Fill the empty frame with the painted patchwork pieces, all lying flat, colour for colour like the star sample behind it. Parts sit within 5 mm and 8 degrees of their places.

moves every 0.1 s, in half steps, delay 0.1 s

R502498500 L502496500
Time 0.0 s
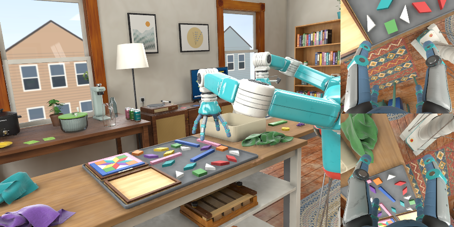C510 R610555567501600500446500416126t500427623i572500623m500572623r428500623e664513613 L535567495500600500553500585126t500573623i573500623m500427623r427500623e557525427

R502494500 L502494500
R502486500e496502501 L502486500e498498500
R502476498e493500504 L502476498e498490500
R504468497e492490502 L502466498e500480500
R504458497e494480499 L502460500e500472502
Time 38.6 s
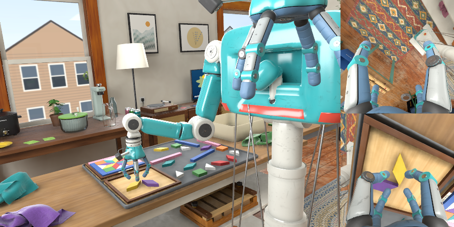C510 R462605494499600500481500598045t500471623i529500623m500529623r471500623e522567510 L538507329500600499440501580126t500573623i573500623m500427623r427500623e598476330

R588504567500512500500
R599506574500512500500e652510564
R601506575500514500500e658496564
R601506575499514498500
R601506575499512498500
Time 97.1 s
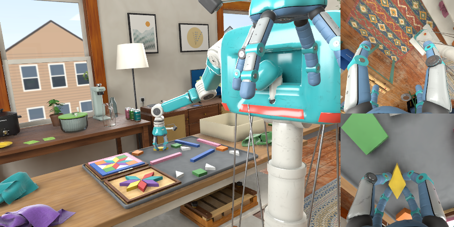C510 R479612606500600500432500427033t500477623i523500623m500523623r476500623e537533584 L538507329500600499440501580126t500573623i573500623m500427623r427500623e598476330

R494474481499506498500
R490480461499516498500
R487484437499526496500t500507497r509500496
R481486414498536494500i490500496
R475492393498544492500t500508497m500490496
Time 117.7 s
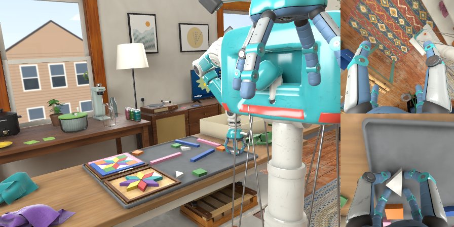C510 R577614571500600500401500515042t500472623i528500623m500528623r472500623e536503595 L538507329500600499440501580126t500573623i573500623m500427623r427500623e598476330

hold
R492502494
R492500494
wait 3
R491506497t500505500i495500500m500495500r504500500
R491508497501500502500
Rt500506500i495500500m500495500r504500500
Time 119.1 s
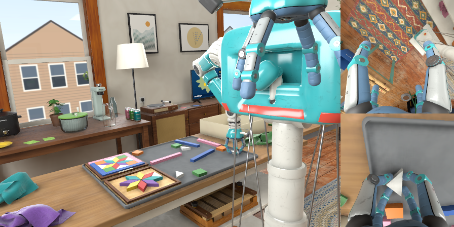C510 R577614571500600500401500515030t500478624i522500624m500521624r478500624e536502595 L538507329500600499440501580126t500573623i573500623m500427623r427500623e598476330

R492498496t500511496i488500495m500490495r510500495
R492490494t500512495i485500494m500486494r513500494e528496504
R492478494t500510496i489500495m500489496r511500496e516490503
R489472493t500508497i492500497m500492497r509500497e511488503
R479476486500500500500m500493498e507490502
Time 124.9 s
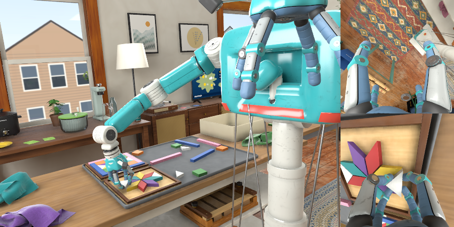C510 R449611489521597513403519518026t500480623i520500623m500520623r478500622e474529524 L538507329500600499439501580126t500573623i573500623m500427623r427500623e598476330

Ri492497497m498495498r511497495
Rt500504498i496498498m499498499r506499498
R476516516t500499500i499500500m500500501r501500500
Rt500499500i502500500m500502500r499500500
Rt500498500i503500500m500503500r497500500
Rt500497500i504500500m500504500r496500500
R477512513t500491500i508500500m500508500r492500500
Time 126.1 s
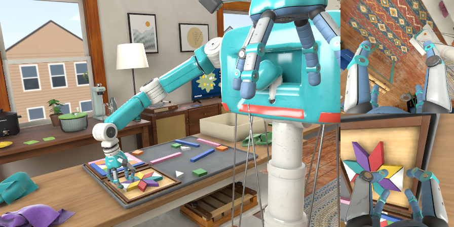C510 R449607489521597513403519518053t500466624i533500623m500533623r467500623e474528525 L538507329500600499439501580126t500573623i573500623m500427623r427500623e598476330

R502500520500500500500
R526504536501494502500
R552504551499488503500e525456633
R571504566497484503500
R586504574497480503500
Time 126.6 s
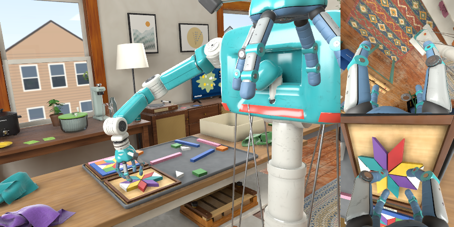C510 R458605498519597514402517511054t500466624i534500623m500533623r467500623e475524538 L538507329500600499440501580126t500573623i573500623m500427623r427500623e598476330

R590504581497478503500
R591504583495478504500
R590506581495478504500
R592506580497478503500
R593506582497480503500
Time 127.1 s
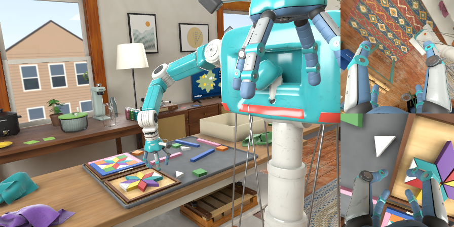C510 R484605520512598513401513491054t500466624i534500623m500533623r467500623e485513563 L538507329500600499440501580126t500573623i573500623m500427623r427500623e598476330

R589506583495480504500
R589506583495478504500
R589506583497478503500
R589506583497480503500
R591508583497484503500
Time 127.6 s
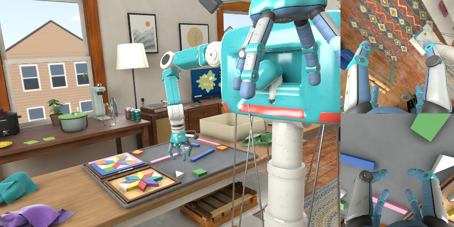C510 R510604543506599510405509471054t500466624i534500623m500533623r467500623e495498577 L538507329500600499440501580126t500573623i573500623m500427623r427500623e598476330

R591508585496484501500
R591506585496482501500
R591506583498482501500
R591508583496482501500e559498534
R588508581496480501500e566506536
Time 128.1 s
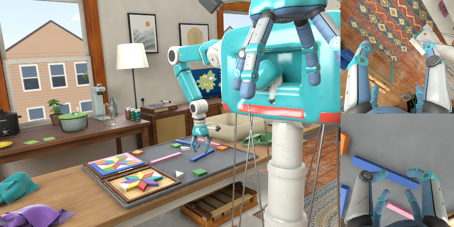C510 R536604566502600506412505454054t500466624i534500623m500534623r467500623e504488584 L538507329500600499440501580126t500573623i573500623m500427623r427500623e598476330

R590508579494478502500e577516539
R584512574494478502500
R577516566496480501500e583530539
R558516553496484501500e574534529
R538516534498490501500e557534522
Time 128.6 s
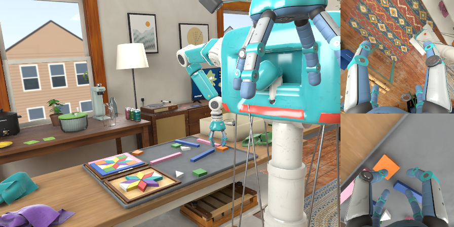C510 R559606587500600501421501438054t500466624i534500623m500533623r467500623e516489590 L538507329500600499440501580126t500573623i573500623m500427623r427500623e598476330

R520512517500494500500e545534515
R503508503e538526513
R495506497501498502500e533526511
Re535522512
hold
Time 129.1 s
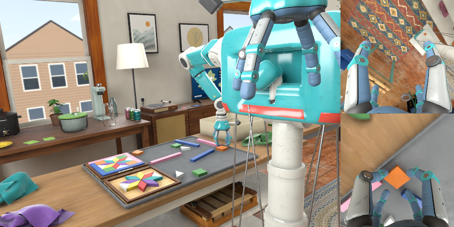C510 R564607591500600499424500435054t500466624i534500623m500534623r467500623e519492591 L538507329500600499440501580126t500573623i573500623m500427623r427500623e598476330

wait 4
R492504496
hold
R492504496
hold
hold
R492516494502502499500
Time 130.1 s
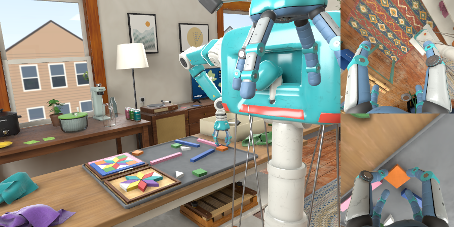C510 R564607591500600500424499435054t500466624i534500623m500534623r467500623e519492591 L538507329500600499440501580126t500573623i573500623m500427623r427500623e598476330

R490528495502504499500
R492532494
R494528494
R494520495
R494514494
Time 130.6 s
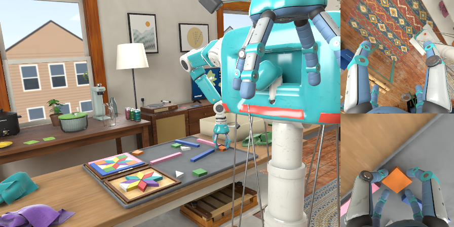C510 R563612591500600500423500436054t500466624i534500623m500534623r467500623e520496592 L538507329500600499440501580126t500573623i573500623m500427623r427500623e598476330

R494508494
hold
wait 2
R494504495t500505499i496500500m500496500r503500500
R495504497t500506499i495500500m500495500r504500500
Rt500506500i495500500r504500500
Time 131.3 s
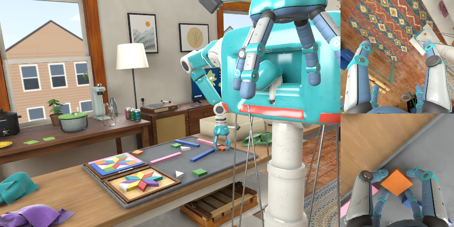C510 R564614591500600500423500436053t500467623i534500623m500533623r467500623e521497592 L538507329500600499440501580126t500573623i573500623m500427623r427500623e598476330

Rt500505500i495500500m500495500r504500500
Rt500499500i495500500m500499500r504500500
Ri499500500r504500501
R492498494t500503499i496500499m500496499r502500500
R492490496t500508498i491500497m500490497r507500497
R494478495t500511497i486500495m500486495r513500495
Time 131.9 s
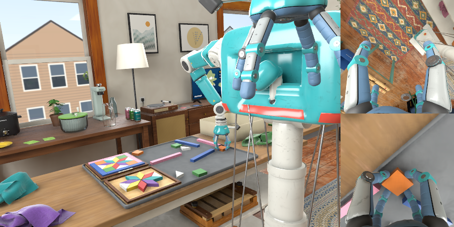C510 R564613592500600500423500436046t500471623i530500624m500530623r471500624e521496592 L538507329500600499440501580126t500573623i573500623m500427623r427500623e598476330

R494470494501502502500t500510497i485500495m500485495r514500495
R483476484503506501500t500510497r513500496
R464486473502512499500
R441490458502520499500
R422488445503528501500
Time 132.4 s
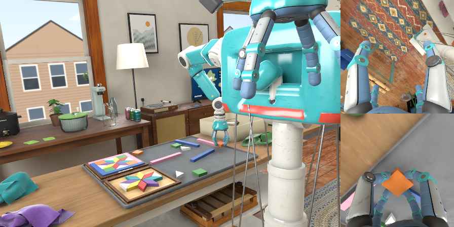C510 R561606589500600500420500440042t500473623i528500623m500528623r472500623e517490590 L538507329500600499440501580126t500573623i573500623m500427623r427500623e598476330

R408492432504534501500
R400498427508540498500
R395504426507546496500
R398508429509550495500
R400508429509552495500
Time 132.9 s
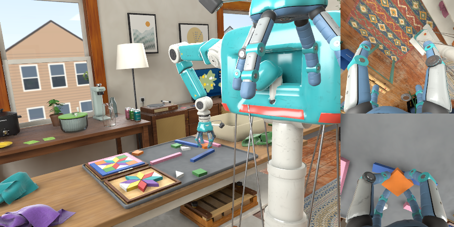C510 R537603573501600503405502467042t500473623i528500623m500528623r472500623e505484584 L538507329500600499439501580126t500573623i573500623m500427623r427500623e598476330

R400508427506552494500
R398506427506550494500
R396506428506548494500
R393506426505544494500
R392506429503542497500e481508487
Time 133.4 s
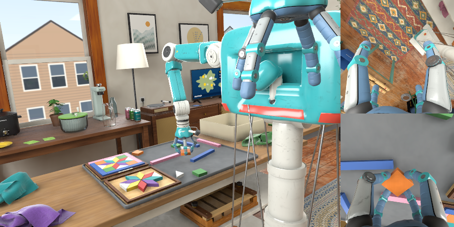C510 R510603553505600505400504504042t500473623i528500623m500528623r472500623e497487578 L538507329500600499439501580126t500573623i573500623m500427623r427500623e598476330

R394504430503542497500
R394504430503542497500
R394506430501540497500
R393506431501540497500
R391506431501540497500
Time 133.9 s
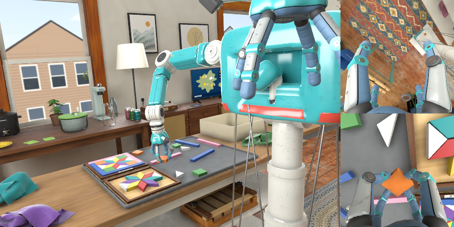C510 R484603533511599504409509540042t500473623i528500623m500528623r472500623e488498571 L538507329500600499439501580126t500573623i573500623m500427623r427500623e598476330

R388506430501540497500
R391508431501540497500
R391510431501540497500t500510496i486501495r512501496
R397516438502536499500
R406520448500532500500
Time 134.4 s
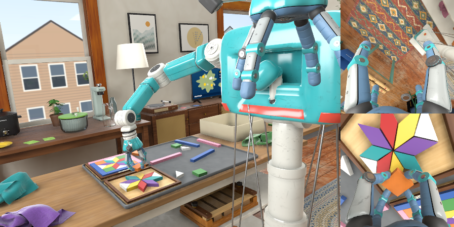C510 R457604514517599500430512571042t500473623i528500623m500528623r472500623e479514555 L538507329500600499439501580126t500573623i573500623m500427623r427500623e598476330

R424520463500526500500
R442518481503518501500
R463518495501510502500
R476520505i486501495r512501496
R484518509i486501495r512501496
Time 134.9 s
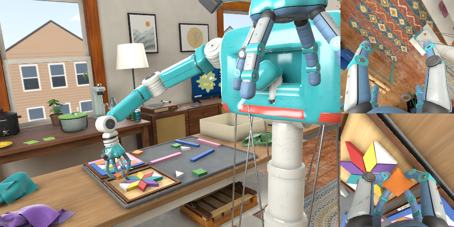C510 R442607504518598497445512583042t500473623i528500623m500528623r472500623e475522540 L538507329500600499439501580126t500573623i573500623m500427623r427500623e598476330

R485514507503502501500i486501495m499486495r512501496
Ri486501495m499486495r512501496
Ri486502495m499486495r512502496
Ri486502495m499486495r512502496
Ri486502495m499486495r512502496
Ri486502495m499486495r512502496
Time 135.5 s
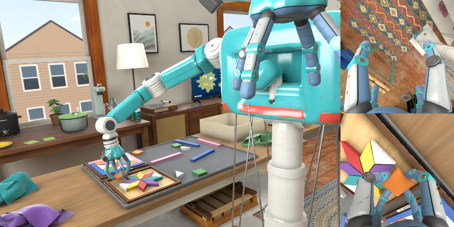C510 R442608504517598497445512583042t500473623i528500623m500528623r472500623e475522540 L538507329500600499439501580126t500573623i573500623m500427623r427500623e598476330

Ri486502495m499486495r512502496
R487510504i486502495m499486495r512502496
R489510504i486502495m499486495r512502496
Ri486502495m499486495r512502496
Ri486502495m499486495r512502496
R486508502i486502495m499486495r512502496
Ri486502495m499486495r512502496
Ri486502495m499486495r512502496
R487510504500502500500i486502495m499486495r512502496e528496564
R488510502i486502495m499486495r512502496e539516565
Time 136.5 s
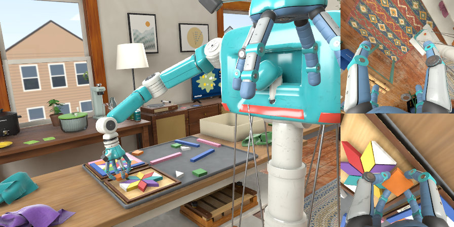C510 R442608504517598497446512583042t500473623i528500623m500528623r472500623e475522540 L538507329500600499439501580126t500573623i573500623m500427623r427500623e598476330

Ri486502495m499486495r512502496e543524564
R487510504i486502495m499486495r512502496e545526563
R487512506500502500500i486502495m499486495r512502496e546530559
R489510504i486502495m499486495r511502496e548534554
Ri486502495m499486495r511502496e551538549
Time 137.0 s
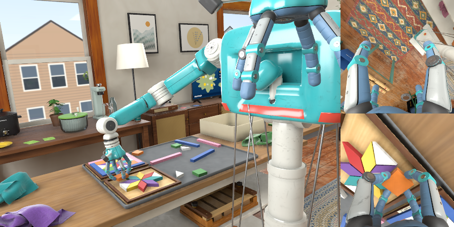C510 R442608504517598497445512583042t500473623i528500623m500528623r472500623e481533540 L538507329500600499439501580126t500573623i573500623m500427623r427500623e598476330

R490512503502502499500i486502495m499485495r512502496e555542542
R492514502501502497500i486502495m499485495r512502496e555544535
Ri486502495m499486495r512502496e558546530
R492514502i486502495m499486495r512502496e558548526
R494512500i486502495m499486495r511502496e560550519
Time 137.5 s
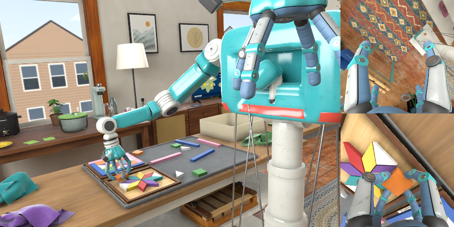C510 R442608504518598497446513583042t500473623i528500623m500528623r472500623e488544535 L538507329500600499439501580126t500573623i573500623m500427623r427500623e598476330

R494512500501500497500i486502495m499486495r511502496e560550513
R494514500i486502495m499486495r512503496e559548507
Ri486503495m499486495r512503496e559546500
R496514499i486503495m499485495r512503496e559546494
Ri487503495m499485495r511503496e557544488
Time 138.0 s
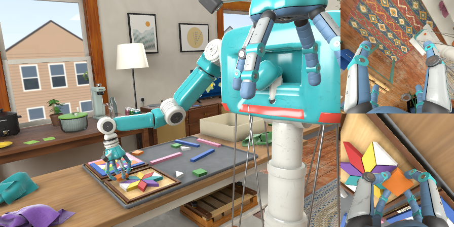C510 R442608504518598497445512583042t500473623i528500623m500528623r472500623e494552525 L538507329500600499439501580126t500573623i573500623m500427623r427500623e598476330

R495514497i487503495m499486495r511503496e555542483
Ri487503495m499486495r511503496e554538479
R497514497i487503495m499486495r512503496
Ri487503495m499486495r512503496
R495514497499498496500i487503495m499486495r512503496
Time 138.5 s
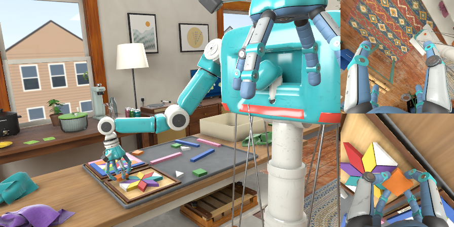C510 R442608504517598497446512583042t500473623i528500623m500528623r472500623e497556514 L538507329500600499439501580126t500573623i573500623m500427623r427500623e598476330

Ri487503495m499486495r512503496
Ri487503495m499486495r512503496
R495514497i487503495m499486495r512503496
R494518500501502496500i487503496m499486495r512503496
R492522502500502494500i487503496m499486495r512503496
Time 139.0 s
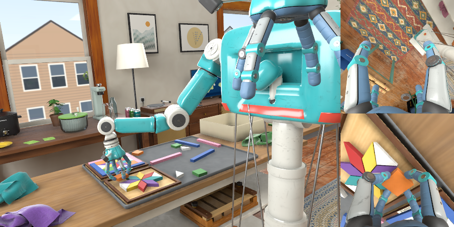C510 R442608504518598497445513583042t500473623i528500623m500528623r472500623e497555514 L538507329500600499439501580126t500573623i573500623m500427623r427500623e598476330

R492524502i487503496m499486495r512503496
R496526499i487503495m499486495r511503496
R499524498i487503495m499486495r511503496
Ri487503495m499486495r511503496
R499518498i487503496m499486495r512503496
